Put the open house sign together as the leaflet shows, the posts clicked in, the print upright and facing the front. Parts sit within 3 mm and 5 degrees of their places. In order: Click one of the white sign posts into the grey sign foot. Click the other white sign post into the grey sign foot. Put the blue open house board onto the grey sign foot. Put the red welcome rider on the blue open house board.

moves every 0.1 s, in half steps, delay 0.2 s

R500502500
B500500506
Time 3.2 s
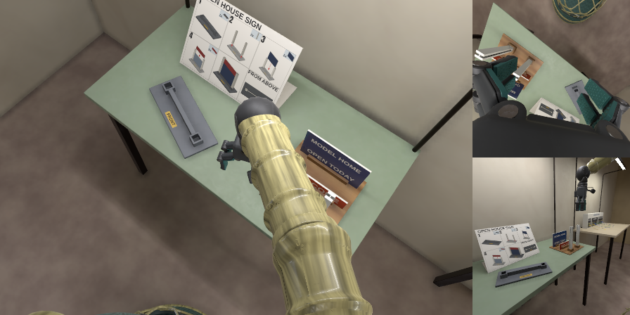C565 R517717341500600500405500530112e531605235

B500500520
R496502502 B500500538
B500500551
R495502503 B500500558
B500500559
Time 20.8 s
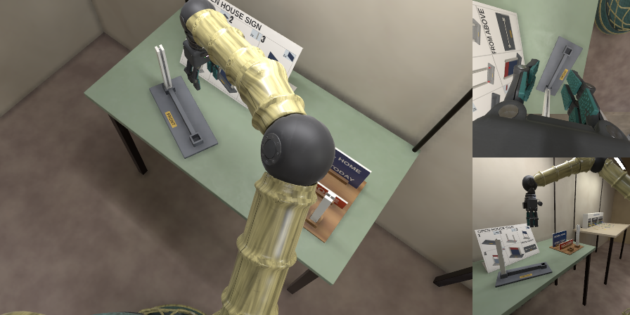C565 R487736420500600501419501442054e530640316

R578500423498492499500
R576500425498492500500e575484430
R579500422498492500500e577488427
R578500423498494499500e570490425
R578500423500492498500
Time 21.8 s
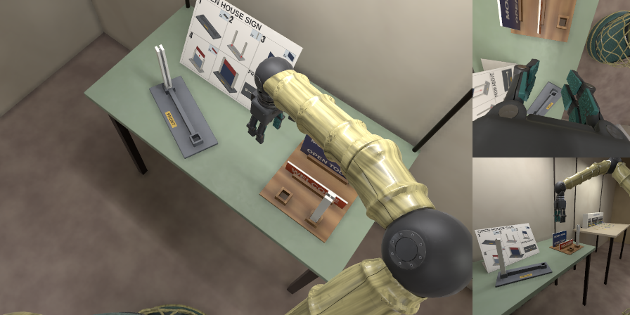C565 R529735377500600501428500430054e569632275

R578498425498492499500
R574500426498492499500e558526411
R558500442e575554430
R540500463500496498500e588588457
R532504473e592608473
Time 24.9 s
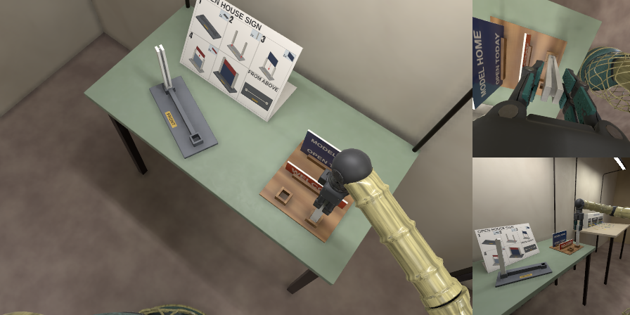C565 R571760336500600500438500422038e628722232

hold
hold
hold
R498498500
R498476500
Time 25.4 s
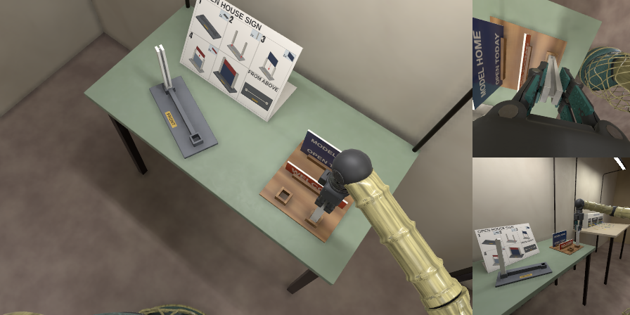C565 R571760336500600500438500422023e628723232

R496450501
R491428504
R480420511500502500500
R456436530500504500500
R432456550500508500500
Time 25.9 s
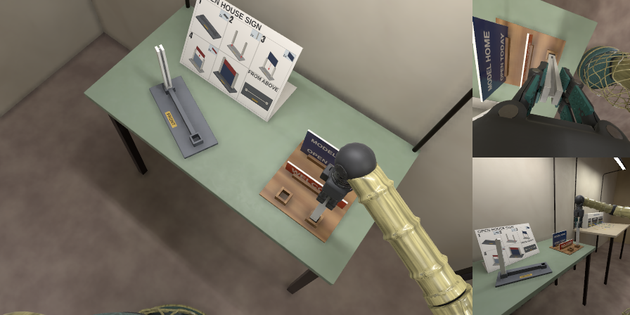C565 R571750336500600500438500422023e628718233

R418480560500510500500
R411494564502510500500
R411500564502512500500
R413500563502512500500
R413500563502510501500e451434583
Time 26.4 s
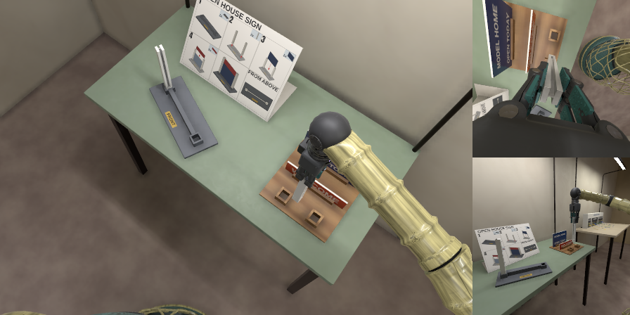C565 R553740349500600499432500426023e621693251

R413500563500510502500e449444583
R413502563500512502500e441444585
R413502563502512501500e438448580
R412500561502510501500e433454579
R413500563502510500500e429460580
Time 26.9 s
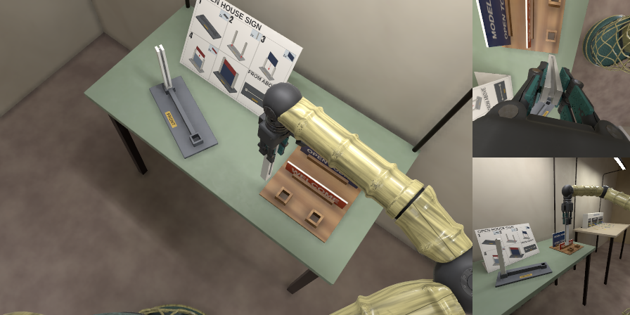C565 R529740366500600499425500434023e606673274

R411502564500510500500e427466578
R411502564502510501500e426470574
R415500563502512501500e425476570
R415500563502512501500e422480569
R413502563502510500500e420484567
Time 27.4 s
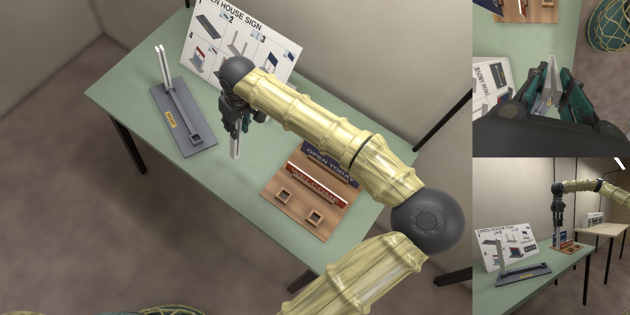C565 R508739382500600499419500441023e586663297

R413504563500510500500e420490566
R420514559500510502500e422498561
R431528552502510501500e433506554
R453540536e454512540
R474546519502504500500e478514526
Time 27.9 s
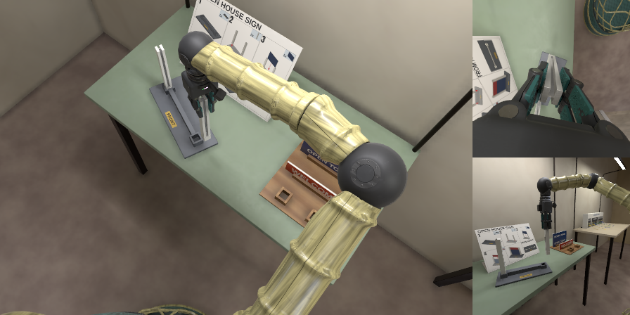C565 R482740400500600499413499450023e563659315

R491538506
R500526502
R500516500
R500510498
R500506498
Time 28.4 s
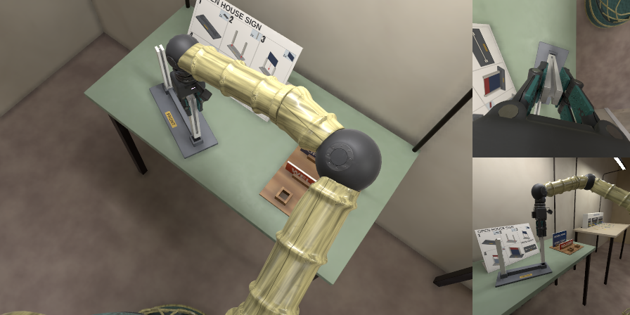C565 R475750406500600500411500454023e557663322

R500504500
hold
hold
hold
hold
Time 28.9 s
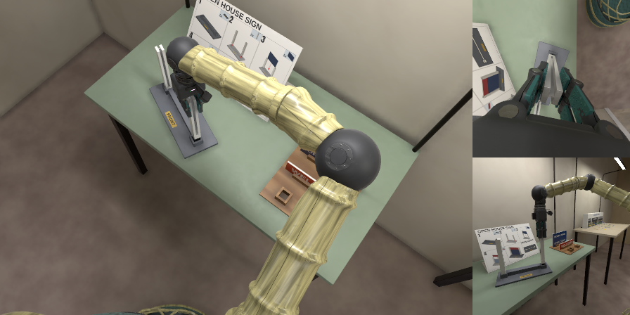C565 R475751406500600500411500454023e557663323

hold
R501502498
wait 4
R498504499
R495508495
R495510497
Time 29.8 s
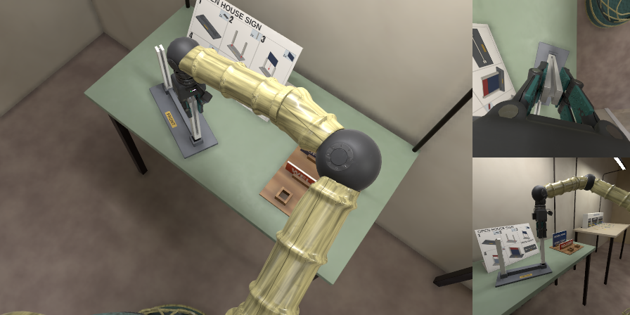C565 R475751405500600500411500454023e557663322

R498510499
R498510500
R500512500
R500512500
R500512498
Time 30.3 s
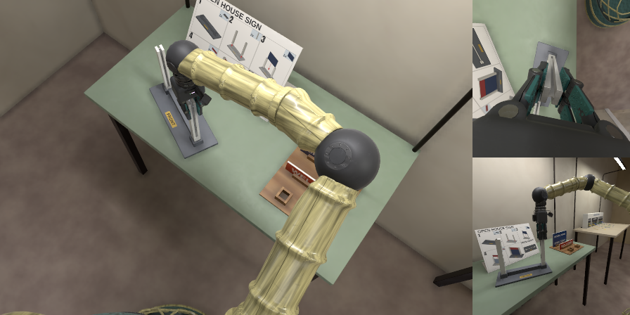C565 R475753405500600500411500454023e557664323

R498510499
R498510500
R500512500
R500512500
R500510500
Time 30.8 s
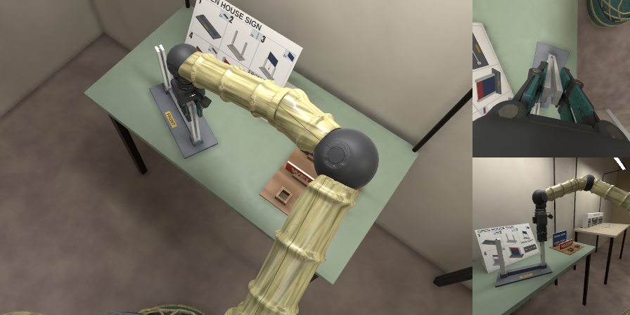C565 R475757405500600500411500454023e556664324

R498510500e504508501
R498512499
R500512500
R500512500
R500516500
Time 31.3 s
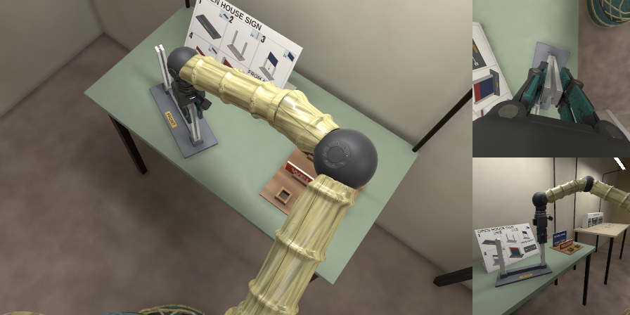C565 R475759405500600500411500454023e557666325

R500522500
R500526500
R500528500
R500534502
R499504502
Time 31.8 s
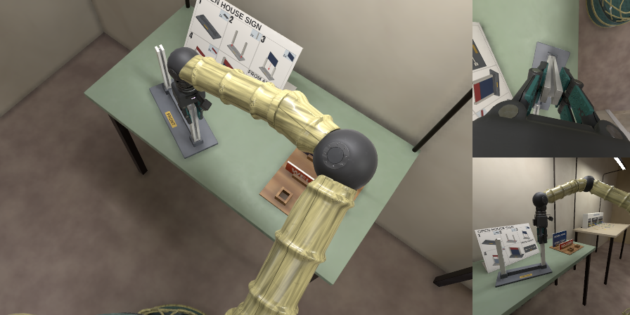C565 R475759405500600500411500454023e556666325

hold
hold
hold
hold
hold
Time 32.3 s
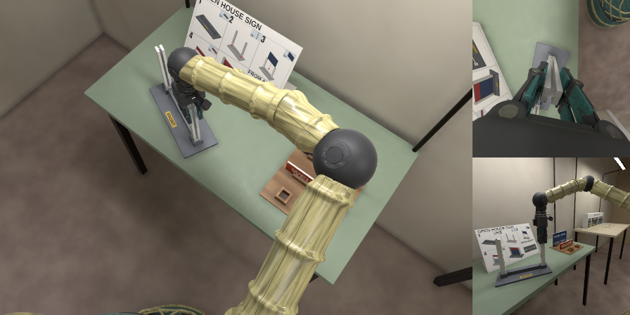C565 R475759405500600500411500454023e556666324

R498500500
R500498500
hold
R498496500
hold
hold
R500500500
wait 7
R500502500500500500530
hold
hold
hold
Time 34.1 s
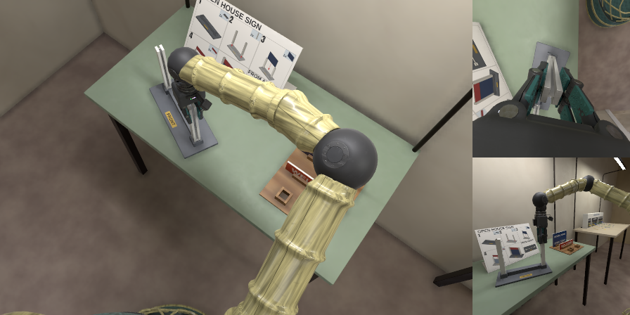C565 R475759405500600500411500454026e556665324

R498496499
R498470499
R500440500
R508416498e506470476
R521412493500498500500e519474468
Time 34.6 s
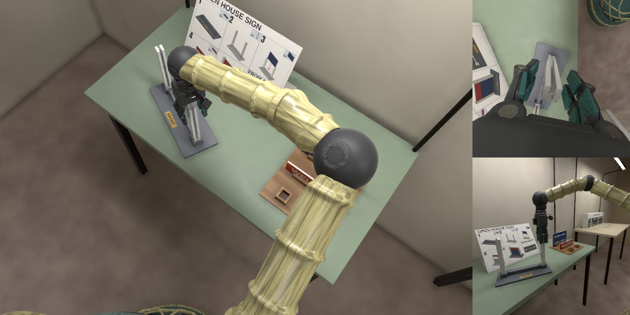C565 R475757405500600500411500454054e556664323

R554434486500494500500e539482459
R584462481500494500500e560496452
R598486479498492500500e570506451
R604500478498492500500e572512451
R601504477500492498500e570516449
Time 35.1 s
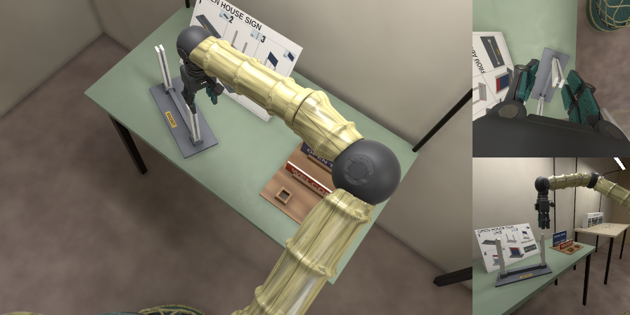C565 R486737402500600501413500451054e565659314

R601504475500492498500e567520448
R603504476500492498500e565522447
R604506478500492500500e563524445
R601510477500490500500e559526446
R599512477500490498497e555528449
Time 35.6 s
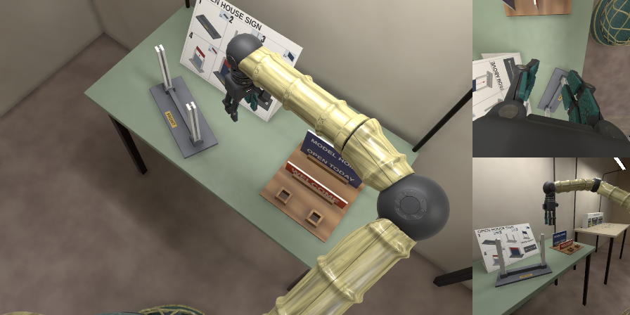C565 R514737396500600500417500444054e585664299

R601512477500490498500e553530448
R601516477498488499496e549532449
R601518477500488498500e547536449
R599520477500488498497e545536450
R599522477500486498500e541538450
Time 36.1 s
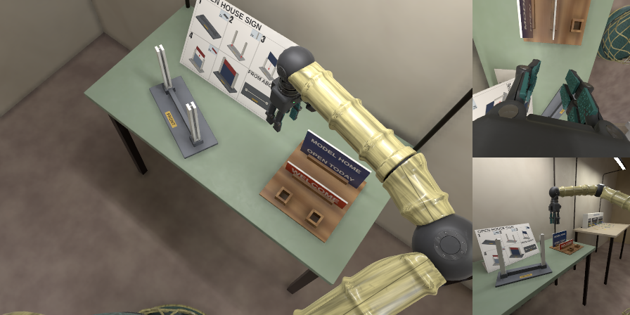C565 R543740390499600500423500436049e601673284

R597524478500486500497e538538453
R597526478500486500500e536540454
R596530478500486498500e531538457
R582538481500488498500e526536463
R565544486500490498497e520534474
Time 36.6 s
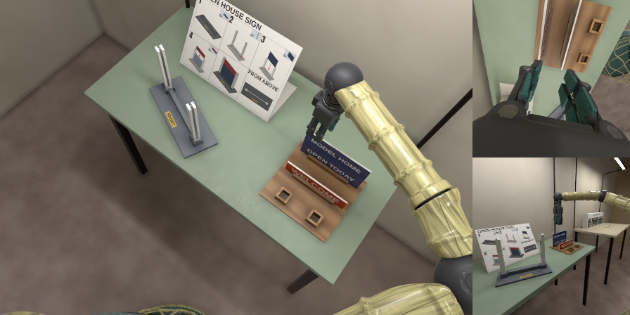C565 R571746384499600500432499426043e613685271

R541550492
R526552496500498498500
R510544498
R502534500
R500524500
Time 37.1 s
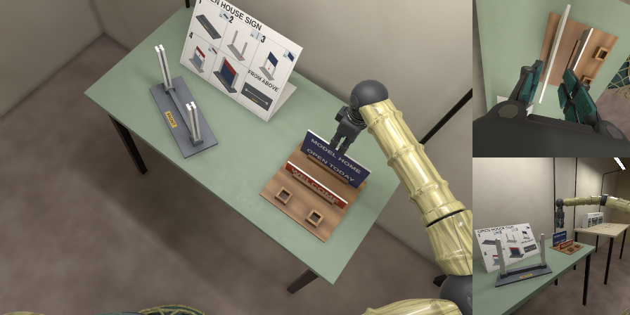C565 R586757380500600500438499422040e618694264

R500516500
R498508499
hold
hold
hold
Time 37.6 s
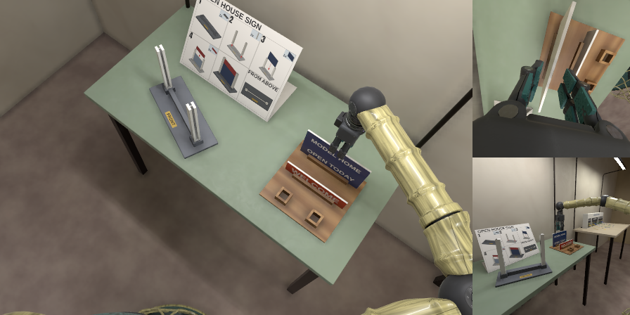C565 R587764380500600500438500421040e618695265

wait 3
R498500500
hold
hold
R498504499500498500497
R498524499
R500544500500500500487
R500556502
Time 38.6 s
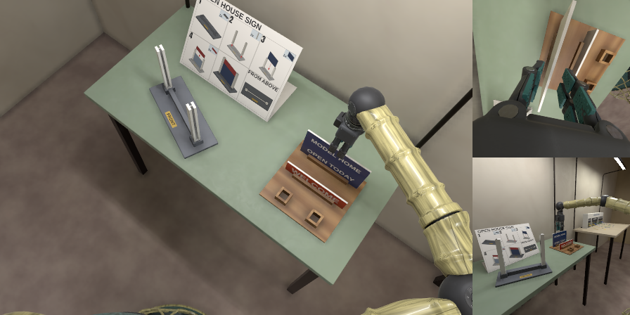C565 R587765380500600500439500421037e618695265

R498556500500500500497e505522503
R498544499e504518501
R500528498
R498512500502500500500
hold
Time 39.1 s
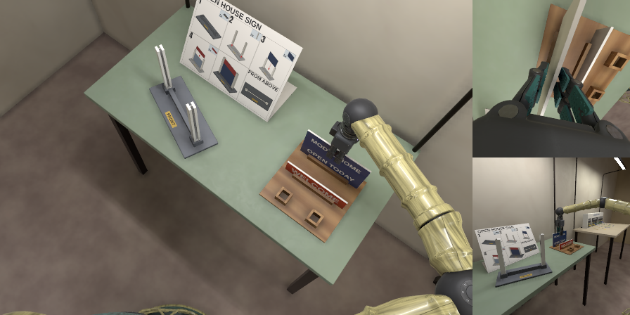C565 R587778380500600499439499421022e619699266

hold
R500500500500500500478
hold
hold
hold
R498496499
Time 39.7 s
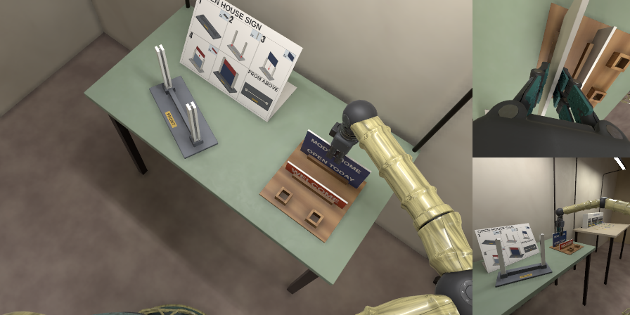C565 R587779380500600500439500421011e619699266

R498474499
R498448500
R498424500
R493410498
R479404497500502500500e493470496
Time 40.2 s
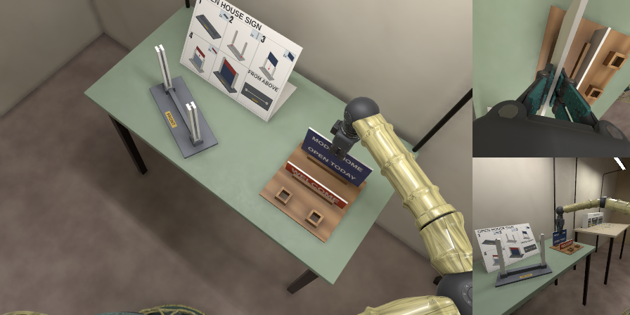C565 R587773380500600500439500421005e619698265

R462406495500506500500e491470498
R438424491498508500500e487466505
R419438489498510500500e483462513
R408450488500512498500e482462517
R402456487500512500500
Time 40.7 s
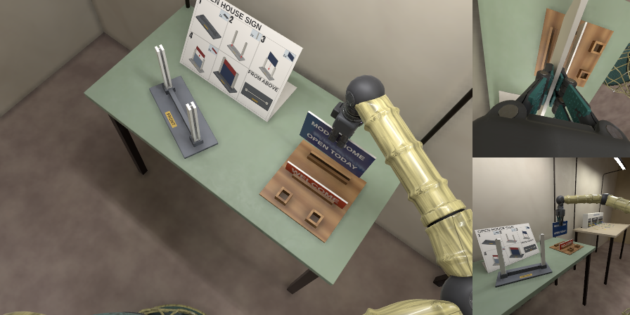C565 R580749379500600500436500423005e617690264

R402458487500512502500
R404460487499512502500
R402460487498512500500e471456524
R400458488500512500500e468456527
R404458487500512500500e465454525
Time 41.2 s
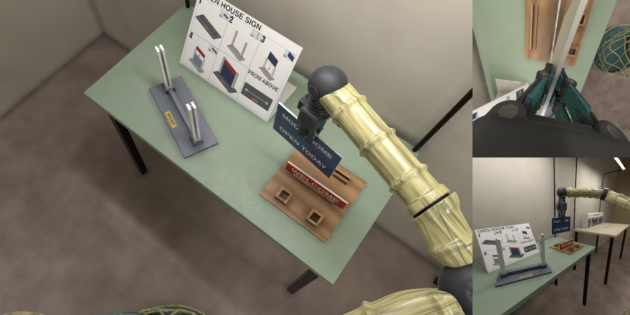C565 R554736376500600500427500431005e611678269

R403458485500512502500e463452524
R402458487500512502500e459450525
R404460487498512500500e455448528
R404458487498512500500e451448527
R402458489500514502500e447448526
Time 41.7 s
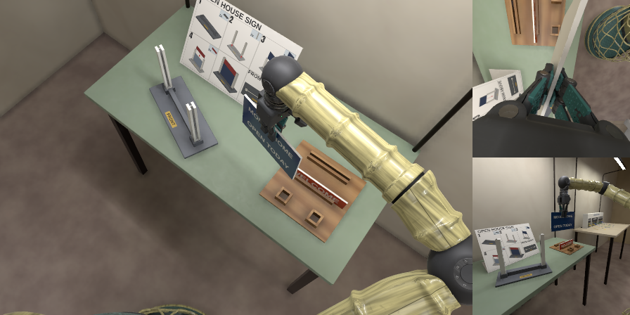C565 R527724372500600500420501440005e601666276

R401460500500512502500e442448531
R403464514500510502500e434450541
R408472535500510500500e428456549
R416480552500508500500e424466558
R427488570e423478565
